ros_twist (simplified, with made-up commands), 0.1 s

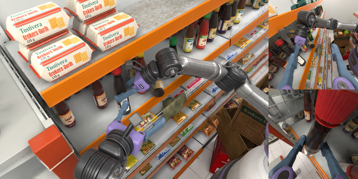R 549 193 1433, 51 59 -63, 64 -75 -17, 43. L 384 236 1507, 35 -88 -31, -94 -34 -11, 100. Camera 138 440 1952, 55 -41 -73, -66 -75 -7

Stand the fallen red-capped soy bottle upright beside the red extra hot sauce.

right_twist: {linear: {x: 0.060, y: 0.180, z: -0.044}, angular: {x: -0.14, y: -0.42, z: 0.41}}
right_gripper: {position: 0.034}
left_twist: {linear: {x: 0.000, y: 0.000, z: 0.000}, angular: {x: 0.00, y: 0.00, z: 0.00}}
left_gripper: {position: 0.100}
